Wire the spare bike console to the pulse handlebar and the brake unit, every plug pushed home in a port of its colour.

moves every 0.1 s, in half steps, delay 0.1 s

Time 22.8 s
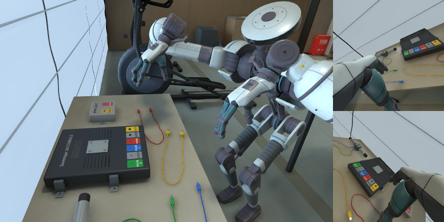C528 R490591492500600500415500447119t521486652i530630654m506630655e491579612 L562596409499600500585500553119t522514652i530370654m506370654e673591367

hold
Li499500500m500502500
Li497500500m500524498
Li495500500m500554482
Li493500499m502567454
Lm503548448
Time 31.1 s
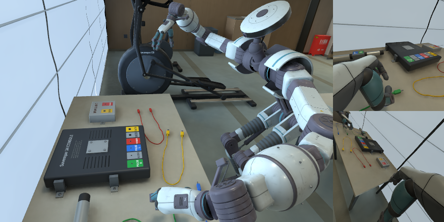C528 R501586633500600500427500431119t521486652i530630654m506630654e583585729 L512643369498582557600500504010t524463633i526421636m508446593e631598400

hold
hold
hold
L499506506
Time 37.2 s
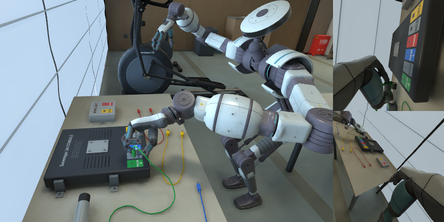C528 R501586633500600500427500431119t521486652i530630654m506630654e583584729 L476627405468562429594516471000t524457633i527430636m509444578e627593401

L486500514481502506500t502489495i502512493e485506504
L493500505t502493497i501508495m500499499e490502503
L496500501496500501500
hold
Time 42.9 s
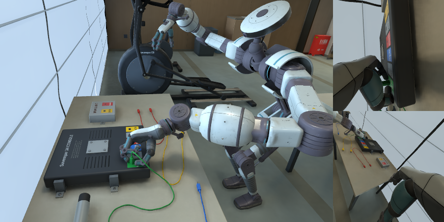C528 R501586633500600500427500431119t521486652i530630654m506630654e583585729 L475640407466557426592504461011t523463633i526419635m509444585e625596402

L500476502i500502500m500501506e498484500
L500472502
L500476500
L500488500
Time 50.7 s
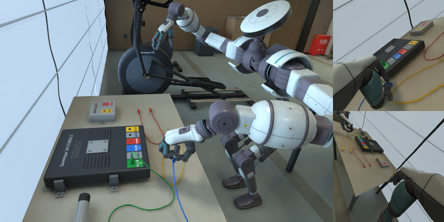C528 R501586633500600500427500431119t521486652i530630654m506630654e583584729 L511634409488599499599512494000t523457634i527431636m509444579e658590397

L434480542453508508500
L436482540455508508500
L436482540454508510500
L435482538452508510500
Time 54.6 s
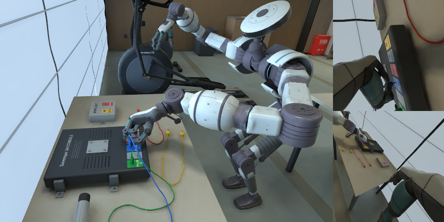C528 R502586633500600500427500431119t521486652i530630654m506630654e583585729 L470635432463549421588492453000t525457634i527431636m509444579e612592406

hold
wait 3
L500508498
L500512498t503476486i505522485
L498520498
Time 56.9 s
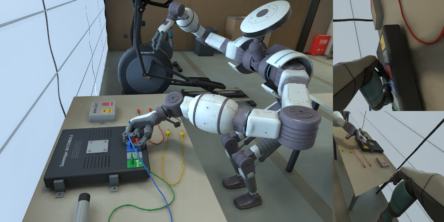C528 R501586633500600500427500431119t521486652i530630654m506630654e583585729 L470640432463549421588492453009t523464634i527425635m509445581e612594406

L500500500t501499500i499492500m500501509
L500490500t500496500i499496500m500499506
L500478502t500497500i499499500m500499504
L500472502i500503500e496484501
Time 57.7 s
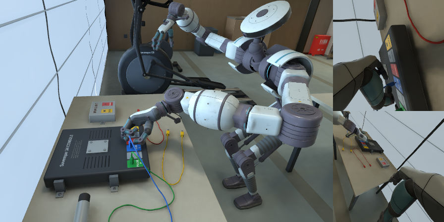C528 R501586633500600500427500431119t521486652i530630654m506630654e583585729 L470635432463549421588492453010t524463633i526420635m509446593e612592406

hold
hold
L499492494
L498484488
L496480483
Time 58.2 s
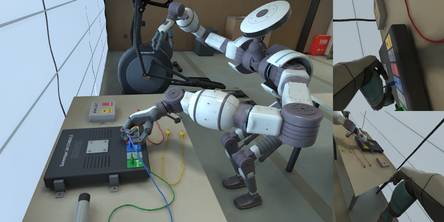C528 R501586633500600500427500431119t521486652i530630654m506630654e583585729 L470633431463549421588492453010t524463633i526420635m509446593e612591406

L496486485
L497492492
hold
L500498500
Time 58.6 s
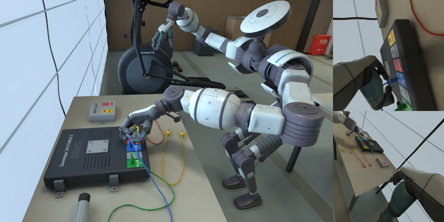C528 R501586633500600500427500431119t521486652i530630654m506630654e583585729 L470631429463550421588492453010t524463633i526420635m509446593e613591406

Li500501500
Lt500497500i500505501
hold
Lt500496500i501505500
Lt500497500i501506500
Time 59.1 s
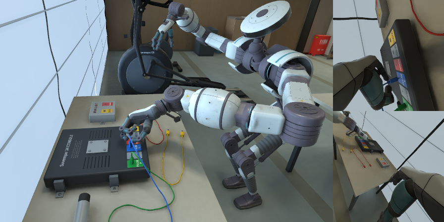C528 R501586633500600500427500431119t521486652i530630654m506630654e583585729 L470631429463549421588492453006t524461634i526424636m509446593e613591406

Lt500497500i501506500
Lt500497500i500505500
Lt500496500i500506500
Lt500496500i500500499
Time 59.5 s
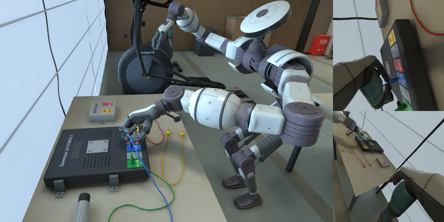C528 R501586633500600500427500431119t521486652i530630654m506630654e583585729 L470631429463549421588492453000t524457634i527431636m509446593e613591406

Lt500495499i500499499
Lt500495499
Lt500495500
Lt500500499
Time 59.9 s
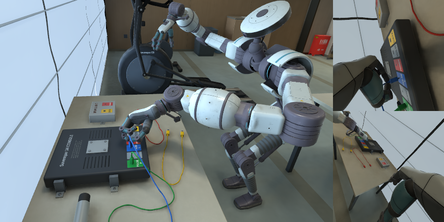C528 R501586633500600500427500431119t521486652i530630654m506630654e583585729 L470631429463549421588492453000t524453634i527430636m509446593e613591406

Lt502490494i502511494m500500498
Lt504480487i505521487m500501496
Lt505473482i506527482
L500502500m500500496
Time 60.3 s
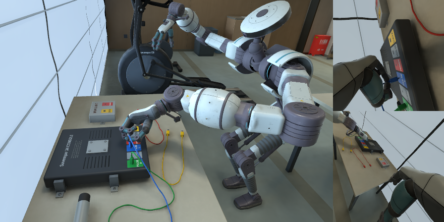C528 R501586633500600500427500431119t521486652i530630654m506630654e583585729 L470631429463549421588492453000t524451632i528432634m509446591e613591406

L500512500t505477485i505523484m500500496
L500522502t506477485m500500496
L500534500m500500496
L499544496m500500496
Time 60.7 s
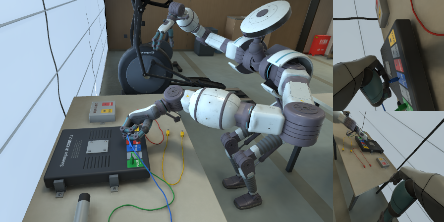C528 R502586633500600500427500431119t521486652i530630654m506630654e583585729 L470631429463549421588492453000t522448630i528436633m509446586e613591406

L499552494
L499558492t508477485i505522485m500500496
L499552494e498510502
Le500506500
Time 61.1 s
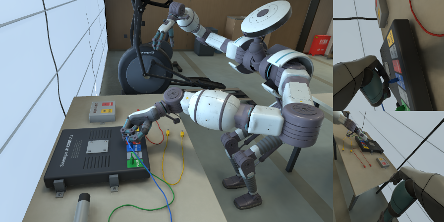C528 R502586633499600500427499431119t521486652i530630654m506630654e583585729 L469633429462549422588493453000t521447630i528436633m509446582e612592406

Lm500498499
L503546494
L502536496
L504524499
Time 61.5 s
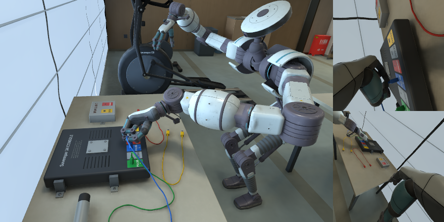C528 R502586633499600500427499431119t521486652i530630654m506630654e583585729 L469633429462550422588494453000t520447630i528436633m509444579e612591406

L504516499
L504510499
L504508499
hold
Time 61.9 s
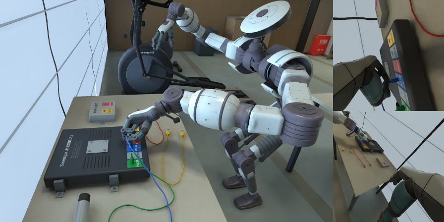C528 R501586633500600500427500431119t521486652i530630654m506630654e583585729 L469633429463550422588492453000t521446630i528436633m509444579e612591406

Lt508477485i505523484
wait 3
L502506498t508477484i505524483
L502502498
L502500498t506485490i503516489m500501503
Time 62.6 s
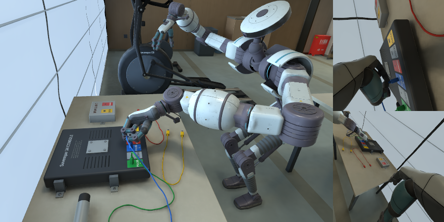C528 R501586633500600500427500431119t521486652i530630654m506630654e583585729 L469632429463550421588492453000t521446631i528436634m509444579e612591406

Lt504503499i500499498m500500507
Lt503515502i498486501m500503511
Lt502518502i497484501m500501510
Lt503516502i497485502
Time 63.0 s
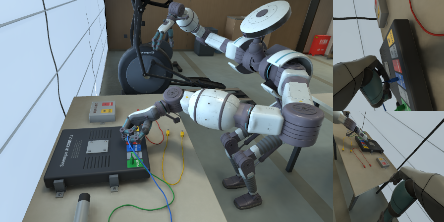C528 R501586633500600500427500431119t521486652i530630654m506630654e583585729 L470632429463549421588492454002t523458633i527425634m509447590e613591406

Lt501507501i499495501m500499503
Lt501501500
Lt500498500i500502500
hold
hold
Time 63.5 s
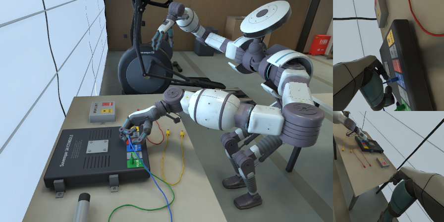C528 R501586633500600500427500431119t521486652i530630654m506630654e583585729 L469632429463549421588492453010t524464633i526420635m509446593e612591406

L503498506
L508494515
L514484530
L518474545502498500500
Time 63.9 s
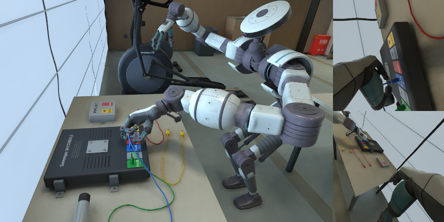C528 R501586633500600500427500431119t521486652i530630654m506630654e583585729 L471631432463549421588492453010t524463633i526420635m509446593e613591406

L520468561510496499500e483484508
L521472573518492498500e481482508
L517484583531488498500e474488511
L513500586541484497500e468500514
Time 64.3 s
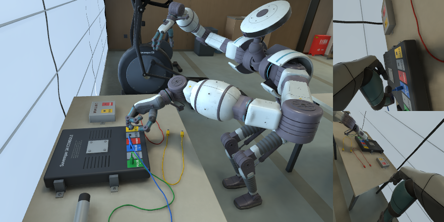C528 R502586633500600500427500431119t521486652i530630654m506630654e583584729 L475626446467559426590497457010t524463633i526420635m509446593e609588407

L509512588547482496500e463506517
L509520588551480495500e466512516
L508522590553480495500e468516516
L509524588553480497500e472522515
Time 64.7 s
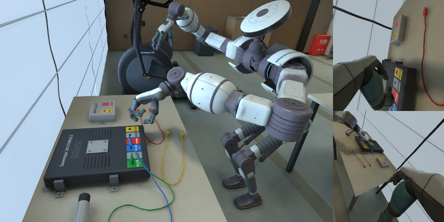C528 R501586633500600500427500431119t521486652i530630654m506630654e583585729 L478631464477582447595507470010t524463633i526420635m509446593e602590410

L509522588553480497500e476522513
L509524588553480497500e478528513
L509524588553480497500e482530512
L509526588553480497500e484534512
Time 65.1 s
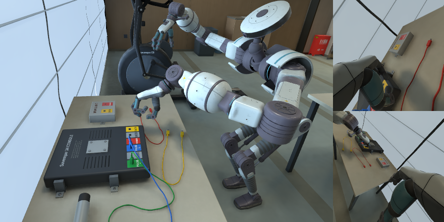C528 R501586633500600500427500431119t521486652i530630654m506630654e583584729 L479636484484596477598513487010t524463633i526420635m509446593e598595413

L511528586553480497500e489538511
L511528586553480497500e491544511
L511528586553480497500e493544509
L511528586553480497500
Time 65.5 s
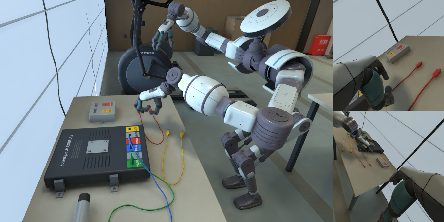C528 R501586633500600500427500431119t521486652i530630654m506630654e583584729 L482641500487599507599512504010t524463633i526420635m509446593e596601415

L511530586553480497500
L511530586551480499500
L510530578547482498500
L509526568540486499500e502550512
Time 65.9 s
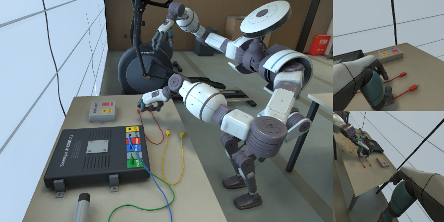C528 R501586633500600500427500431119t521486652i530630654m506630654e583585729 L484646519486591539598506521010t524463633i526420635m509446593e595612417

L506518549531488498500
L506512533520492499500
L504506517
hold
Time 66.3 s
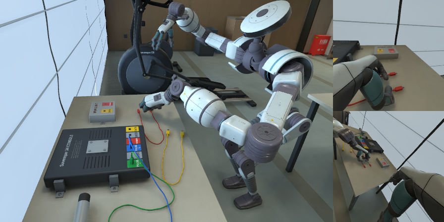C528 R501586633500600500427500431119t521486652i530630654m506630654e583585729 L485649529484582555596500529010t524463633i526420635m509446593e595621420

hold
hold
L499504508
L495510520
L493520537
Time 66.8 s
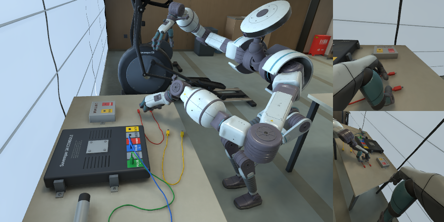C528 R502586633500600500427500431119t521486652i530630654m506630654e583584729 L485650531484582555596500529010t524463633i526420635m509446593e594622421

L492528545
L495534542502500502500
L496532528e488518517
L498524514e495510507
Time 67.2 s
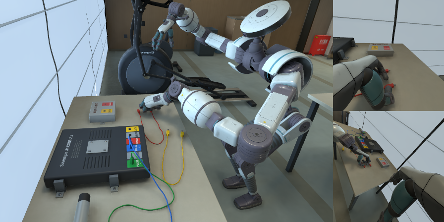C528 R501586633500600500427500431119t521486652i530630654m506630654e583585729 L483656539483582555596500528010t524463633i526420635m509446593e590627425

L499516506500500500500
hold
hold
hold
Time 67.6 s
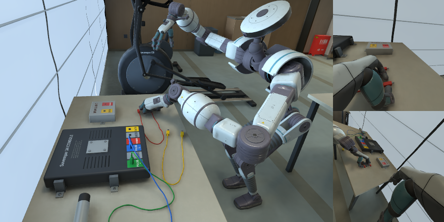C528 R501586633500600500427500431119t521486652i530630654m506630654e583585729 L483658539483582555596500528010t525463633i526420635m509446593e590628426

Lt500499500i501504500
Lt500497500i501505500
Li501505500
Lt499497500i500505500
Lt499497500i500505500
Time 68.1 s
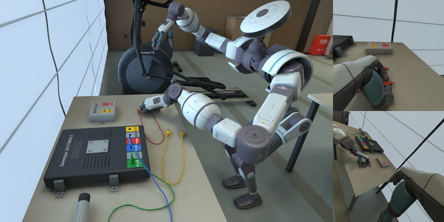C528 R501586633500600500427500431119t521486652i530630654m506630654e583585729 L483658539483582555596500528004t525460633i527426636m509446593e590628426

Lt499497500i500505500
Lt500496500i501505500
Lt500499499i500502499
Lt501493496i502507495m500500497
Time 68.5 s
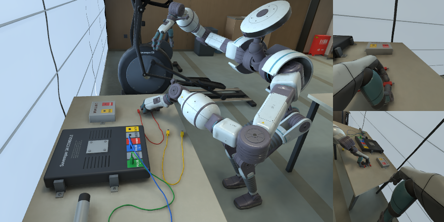C528 R502586633500600500427500431119t521486652i530630654m506630654e583585729 L483658539483582555596500528000t524459634i527430636m509446593e589628426

L498502500t501489494i502510493m500501496
L498498500t500493497i501506496
L500490500t500496499i500504498m500500496
L500478500m500500496
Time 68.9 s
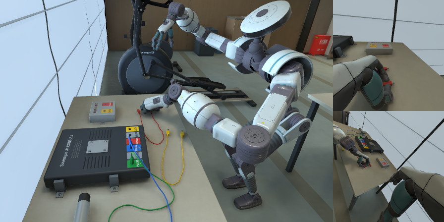C528 R501586633500600500427500431119t521486652i530630654m506630654e583585729 L483657539483582555596500528000t524458632i527430635m509446588e589627426

L500462500m500500496
L500454500t501494498i501507497m500500496
L500456500
L500470500m500500496
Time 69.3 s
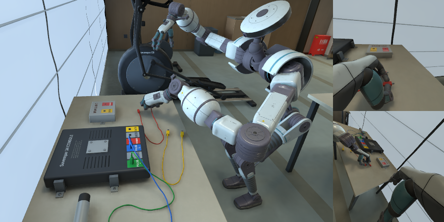C528 R501586633500600500427500431119t521486652i530630654m506630654e583585729 L483649539483582555596500528000t524458633i527430635m509446583e588624425

hold
L500496500
Lm500499498
hold
hold
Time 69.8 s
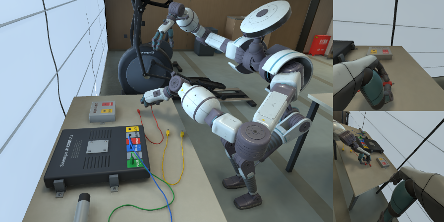C528 R501586633500600500427500431119t521486652i530630654m506630654e583585729 L483648539483582555596500528000t524458633i527430635m509446580e588624425

L497494490494502501500t501493497i501507496m500499499e499482494
L495488475488504500500t502492497i502508496
L492478453478506501500t502491496i502509495
L490476436467508502500t502492497i502508496
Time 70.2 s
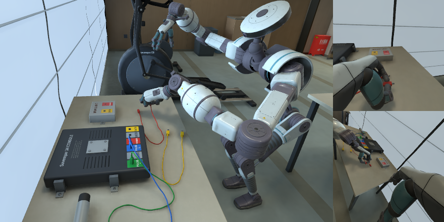C528 R501586633500600500427500431119t521486652i530630654m506630654e583585729 L482646535484586549597503526000t524457633i528430635m509444578e588619424

L487468418459510505500t501491497i501509495
L484466407453512504500t501492497i501508496e507432479
L483466399449512503500e511430477
L483468399449512503500t502491496i502509495e510438483
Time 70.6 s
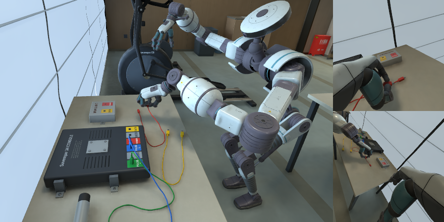C528 R501586633500600500427500431119t521486652i530630654m506630654e583585729 L480641518484595526598511518000t524457633i527430636m509444578e589610421

L485474399449512503500t502489496i502511494e512450485
L485476401449512505500t502492497i502508495e514456486
L485480401449512505500i502509495e516462486
L483478401449512505500e518466486
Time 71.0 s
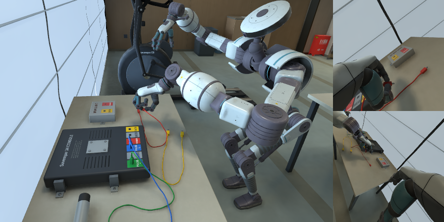C528 R501586633500600500427500431119t521486652i530630654m506630654e583584729 L476635494481598489598519502000t524457633i528430636m509444578e593598416

L485482399449512503500e518470488
L485484401449512503500t502491496i501510494e520474486
L485486399449512503500t502489495i501512493e524478485
L485488399449512505500t501490496i501510494e526484483
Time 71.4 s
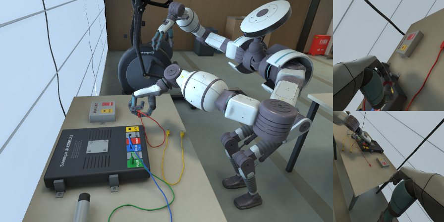C528 R501586633500600500427500431119t521486652i530630654m506630654e583584729 L473631472477588458597520487000t525458633i527430635m509444578e597592413

L485490399449512505500t502488495i503512493e528488484
L487498399451512506500t502490496i502510495e530494484
L486498409455512504500t502491497e526494487
L490502422461510503500e526500487
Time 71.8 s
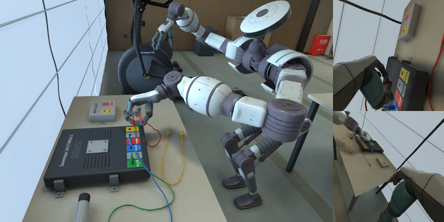C528 R501586633500600500427500431119t521486652i530630654m506630654e583585729 L470629454470571436595517474000t525457633i528430636m509444578e601591411

L491502444471508502500t502490496i502511494e519502490
L495502463482504502500t502492497i502508495e513502494
L498502482490502501500e506500497
hold
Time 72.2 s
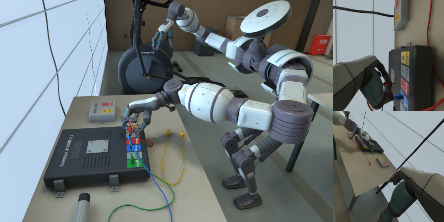C528 R501586633500600500427500431119t521486652i530630654m506630654e583585729 L468629442466557425594512467000t525457633i528431636m509444578e605591409

hold
hold
hold
L500508500498500502500
L500514500
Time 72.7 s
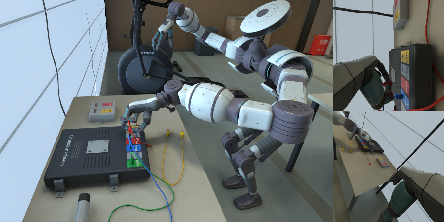C528 R501586633500600500427500431119t521486652i530630654m506630654e583584729 L468629442466557425593513467000t525457633i528430636m509444578e606591409

L500524500498502502500
L498524500498502502500
L500524500
L500516500
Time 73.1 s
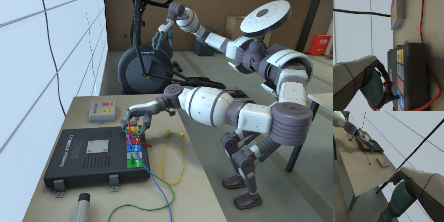C528 R501586633500600500427500431119t521486652i530630654m506630654e583584729 L468634442465555424593513466000t525457633i528430636m509444578e606593409

hold
hold
hold
L500502498
L499506496
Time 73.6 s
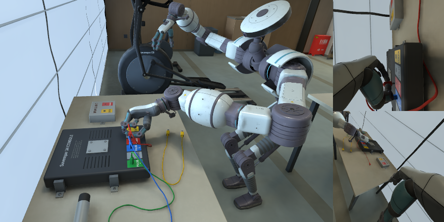C528 R501586633500600500427500431119t521486652i530630654m506630654e583584729 L468634442465555424593513466000t525457633i528430636m509444578e606594409

hold
L500506498
L500506500
L500510500
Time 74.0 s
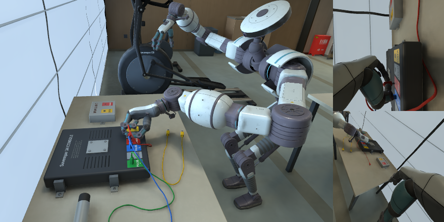C528 R501586633500600500427500431119t521486652i530630654m506630654e583584729 L468636442465555424593513466000t525457633i528430636m509444578e606594409

L500510500
L500510500
Li500509495
Lt503490496i501511494
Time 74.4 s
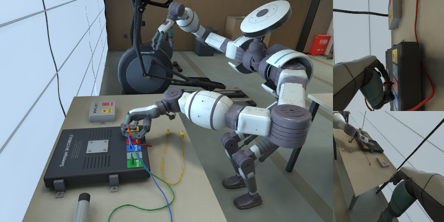C528 R502586633500600500427500431119t521486652i530630654m506630654e583584729 L468637442464555424593513466000t525457633i528430636m509444578e606595409

Lt503488495i502513493
Lt503486494i503514492
Lt503484492i503516490
Lt504482491i503518489
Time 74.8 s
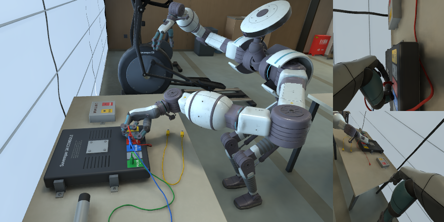C528 R502586633500600500427500431119t521486652i530630654m506630654e583584729 L468637442465555425593513466000t525457633i528431636m509444578e606595409

hold
hold
hold
hold
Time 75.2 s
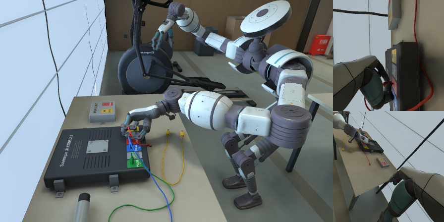C528 R502586633500600500427500431119t521486652i530630654m506630654e583584729 L468637442465555425593513466000t525457633i527430636m509444578e606595409

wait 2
L500504498t504479489i505521486
L498508498t504478488i505522485
L498514498
L498520498
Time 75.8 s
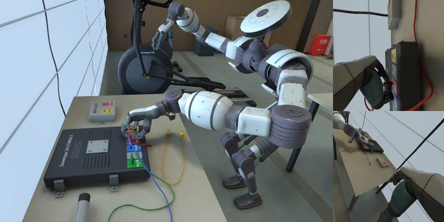C528 R502586633500600500427500431119t521486652i530630654m506630654e583584729 L468638442464555424593513466000t524457633i527430636m509444578e606595409

L499526496t505478488e498504502
L499526496e500502500
L498520498
hold
